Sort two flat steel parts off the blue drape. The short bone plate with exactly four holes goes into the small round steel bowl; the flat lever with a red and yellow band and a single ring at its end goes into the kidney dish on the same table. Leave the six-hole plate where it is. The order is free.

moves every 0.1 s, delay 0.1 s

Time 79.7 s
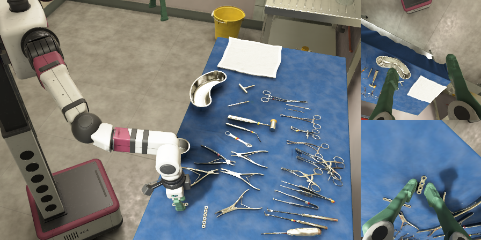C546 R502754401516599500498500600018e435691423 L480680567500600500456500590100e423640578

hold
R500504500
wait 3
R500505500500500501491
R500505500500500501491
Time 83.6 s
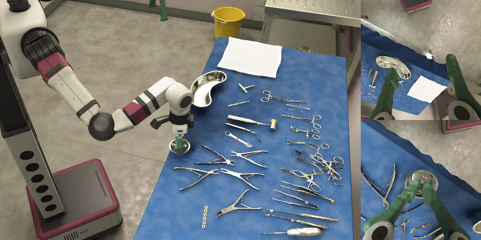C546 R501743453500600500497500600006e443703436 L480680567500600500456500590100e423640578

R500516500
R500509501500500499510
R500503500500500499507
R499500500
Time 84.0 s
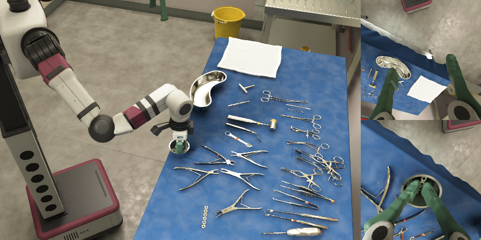C546 R501750453500600500497500600006e442707438 L480680567500600500456500590100e423640578

R499500500
hold
hold
hold
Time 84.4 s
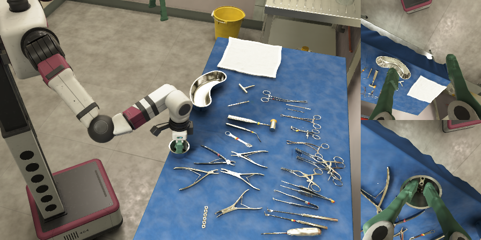C546 R501750453500600500497500600013e441707438 L480680567500600500456500590100e423640578

hold
R500493500
R501486501
R505479503499501498500
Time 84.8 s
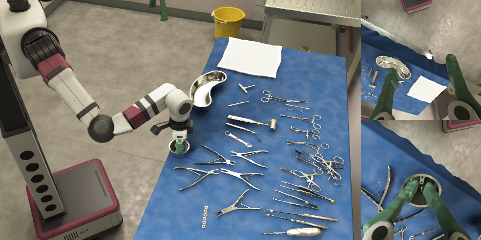C546 R501748453500600500497500600013e442706438 L480680567500600500456500590100e423640578

R513476507499502496500
R527481515498505491500
R541490522498507486500
R550496527498508482500
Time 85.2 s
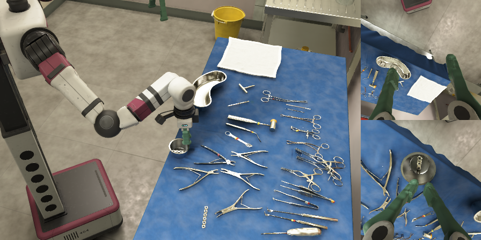C546 R510740458511599498502502600013e446704441 L480680567500600500456500590100e423640578

R553499530497509480503
R552500529498509480500
R548499527499508481500
R536499520499506486500
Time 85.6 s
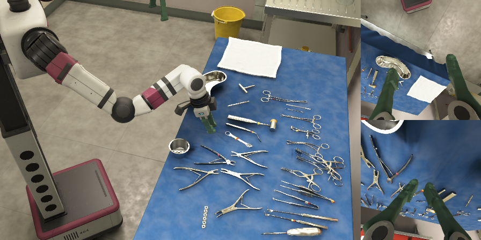C546 R533739470537593493516501599016e455709462 L480680568500600500456500590100e423641578

R523500512499503490500
R511500506
hold
R500500500500501499500
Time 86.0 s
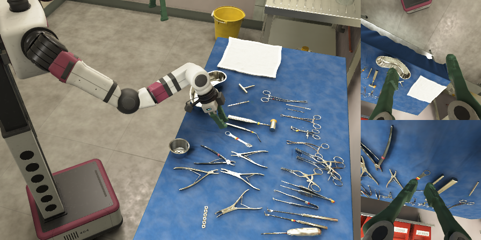C546 R541739475547588490521500598016e457708472 L480680568500600500456500590100e423640578

R500500500
hold
R501501501
R504506500
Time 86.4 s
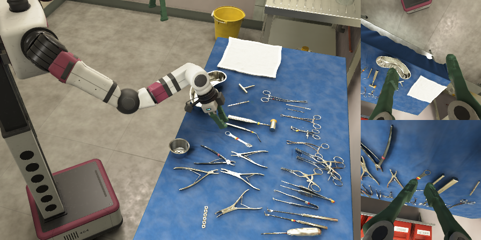C546 R541739475547588490521500598016e457709472 L480680567500600500456500590100e423640578

R507511499
R510518498
R512523497
R511522498
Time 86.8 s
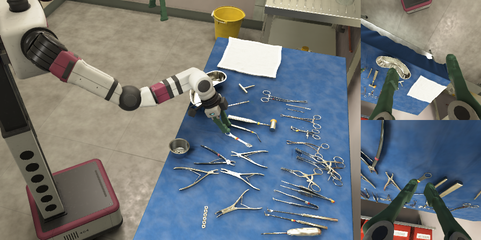C546 R545745475547588490521500598016e459707474 L480680567500600500456500590100e423640578

R507518499
R502512499
R500506499
R500503499
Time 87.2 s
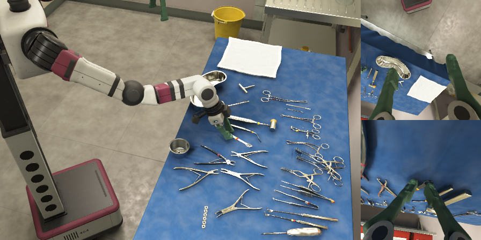C546 R548753474547588490521500598016e460705478 L480680568500600500456500590100e423640578

R500501500500500500497
R500501500500500500500
hold
hold
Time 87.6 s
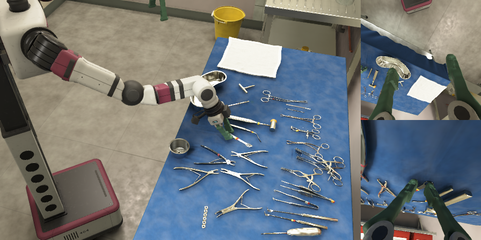C546 R548753474547588490521500598016e460705479 L480680567500600500456500590100e423641578

hold
hold
hold
R497501501
R492501502
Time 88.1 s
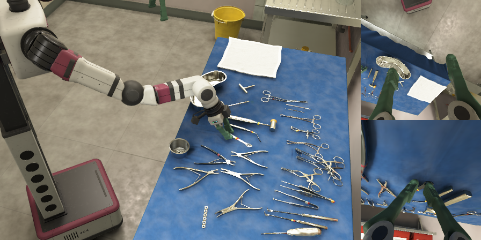C546 R548753474547588490521500598013e460705479 L480680567500600500456500590100e423641578

R486501503500500500503
R480501504500500501503
R477501504500500501503
R477501504500500501503
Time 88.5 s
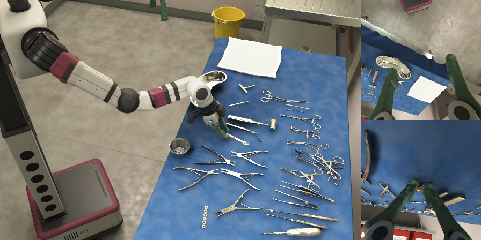C546 R542753475548587489521500598013e455712475 L480680567500600500456500590100e423640578

R478501505
R479501505
R479501505
R479501504
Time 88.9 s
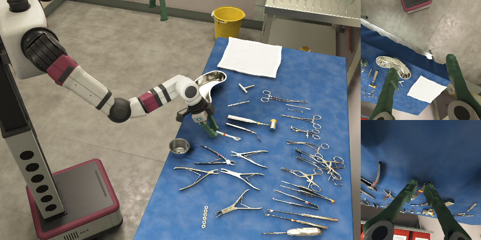C546 R534753477548587489521500598016e448719471 L480680567500600500456500590100e423640578

R479501504
R480502504
R484502504
R489502503
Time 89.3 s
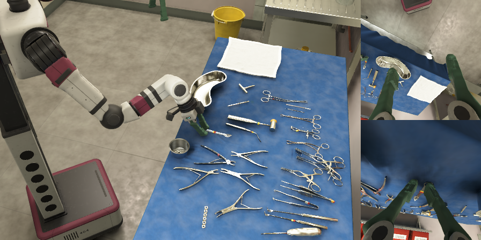C546 R524753479548587489522500598016e442724469 L480680567500600500456500590100e423641578

R494502502
hold
hold
hold
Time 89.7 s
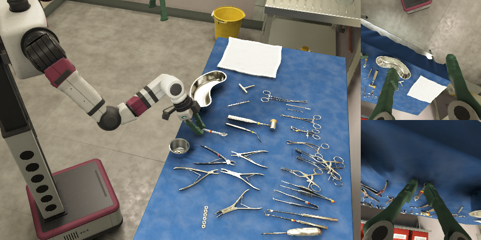C546 R521753480548587489522500598016e440726469 L480680567500600500456500590100e423641578

R499497500
R500492499500500501497
R509488498
R517488497500501500500
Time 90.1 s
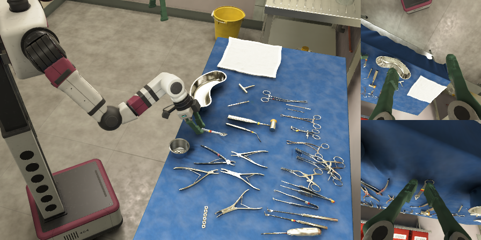C546 R522750479547588490522500598016e441725468 L480680567500600500456500590100e423641578

R527492495500503500500
R534498494500504499500
R537500493500504499500
R537499493500504499500
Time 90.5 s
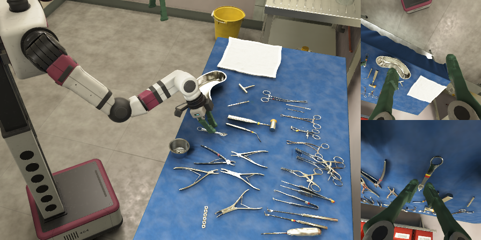C546 R534748477546588488526500597013e450718471 L480680567500600500456500590100e423641578

R533500494500503499500
R526502495499503499503
R515506497
R505510500
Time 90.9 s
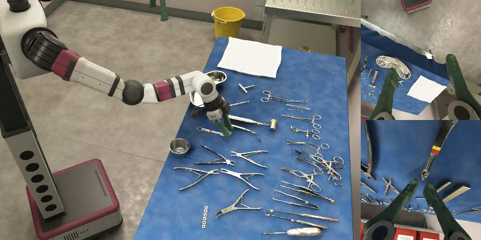C546 R547749475546588485531500595013e460705479 L480680567500600500456500590100e423640578

R501510500
R500506500
R500503500
hold
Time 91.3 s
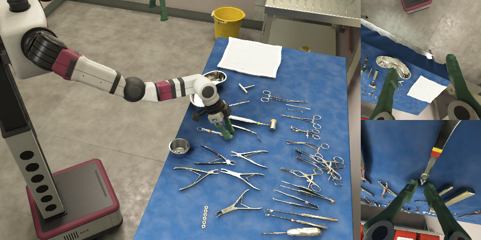C546 R548753475546587485531500595016e461704482 L480680567500600500456500590100e423640578

hold
hold
R500501499
R501501499
R501502499
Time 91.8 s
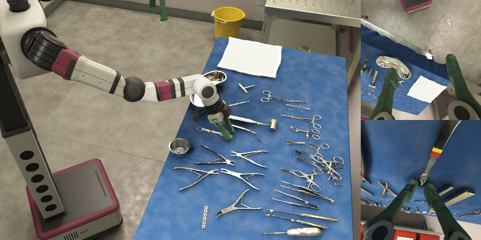C546 R548753475547587485531500595016e461704482 L480680567500600500456500590100e423640578

R501503499
hold
hold
R501503499500501501492
R501503499500501501492
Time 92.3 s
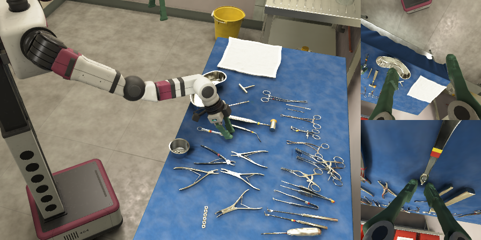C546 R548753475547587485531500595016e462703482 L480680568500600500456500590100e423640578

R501503499500500500484
hold
hold
hold
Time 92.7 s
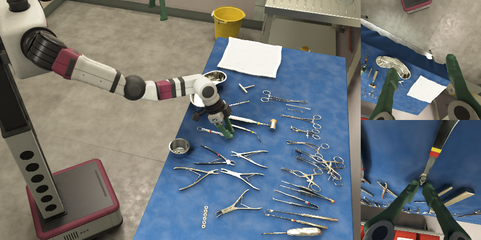C546 R548753475546587485531500595006e462703482 L480680568500600500456500590100e423640578

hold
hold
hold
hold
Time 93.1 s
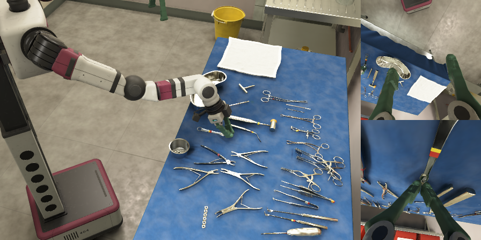C546 R548753475546587485531500595001e462703482 L480680568500600500456500590100e423640578

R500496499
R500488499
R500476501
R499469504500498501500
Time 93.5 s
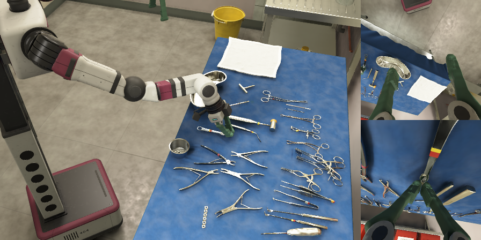C546 R548751474546587485531500595001e462703481 L480680567500600500456500590100e423640578

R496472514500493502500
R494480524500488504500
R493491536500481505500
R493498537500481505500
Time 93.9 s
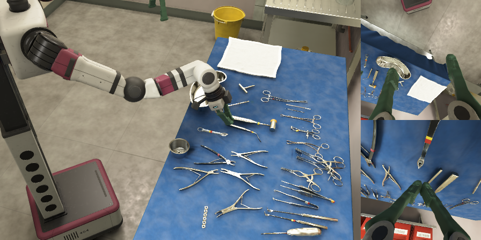C546 R547739480545589489521501598000e462702480 L480680567500600500456500590100e423641578

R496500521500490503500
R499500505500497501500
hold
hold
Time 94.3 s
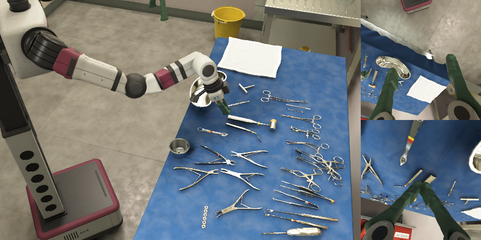C546 R545739490542591497503502600000e462702484 L480680568500600500456500590100e423641578

R500501496500502499510
R500503491500505499509
R501505484500508498500
R501507478500511497513
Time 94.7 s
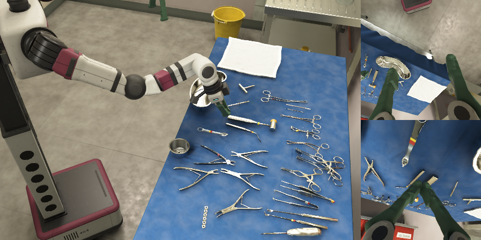C546 R545739488542590495507502600000e462702483 L480680567500600500456500590100e423641578

R501508476500512496500
R502510477501512496505
R505513482501509497500
R506516488500505498500
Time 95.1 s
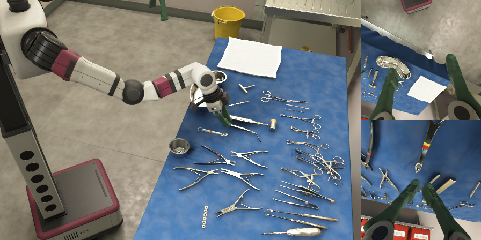C546 R546743478546588488524500597012e461705479 L480680567500600500456500590100e423641578

R507517494
R505516498500501500500
R502511500
R500506500
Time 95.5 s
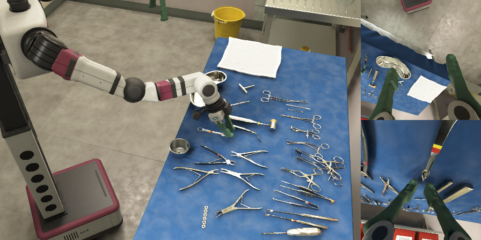C546 R549751474546588486529500596015e462703481 L480680567500600500456500590100e423641578

R500503500
hold
hold
R499501501
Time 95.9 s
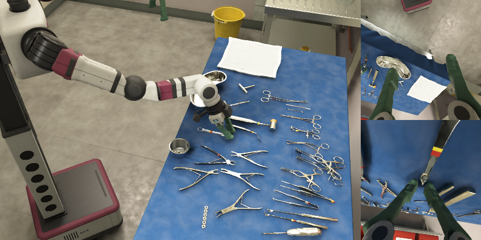C546 R549753474546588486529500596015e462702482 L480680567500600500456500590100e423641578

R499503501500500500485
hold
hold
hold
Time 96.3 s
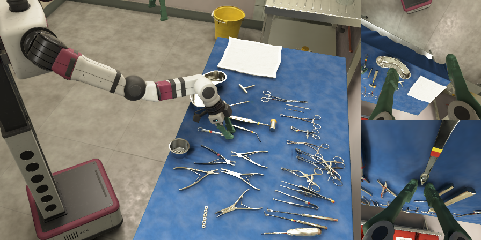C546 R549753475547587486529500596015e462703482 L480680567500600500456500590100e423641578

hold
hold
R500502501500500500500
R500501501
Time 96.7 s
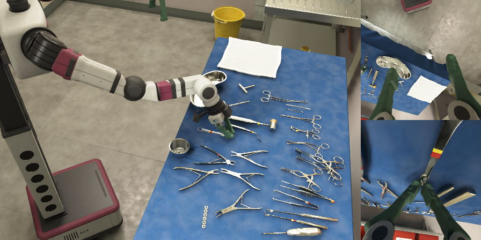C546 R549753474546587486529500596003e462703482 L480680567500600500456500590100e423641578

hold
hold
hold
hold
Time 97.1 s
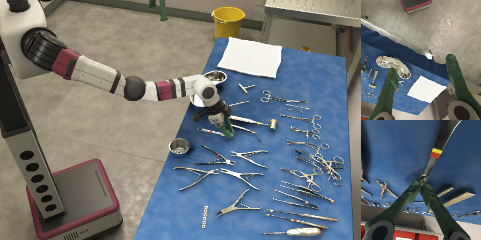C546 R549753475547587486529500596002e462703482 L480680567500600500456500590100e423641578

R500495500
R500488500
R500477501
R499469503500498501500
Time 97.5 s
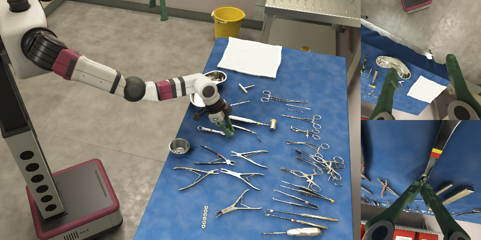C546 R549751475547587486529500596001e462703481 L480680568500600500456500590100e423641578

R496472512500493502500
R494480523500488504500
R493490535499482505500 L500500501
R491497545499477505500
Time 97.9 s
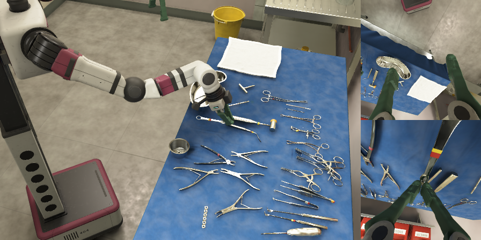C546 R547739480545589491519501598001e462702480 L480680567500600500456500590100e423640578

R490500549500475505500
R489500549501475505500
R489500549501474503500
R489501548502474502500
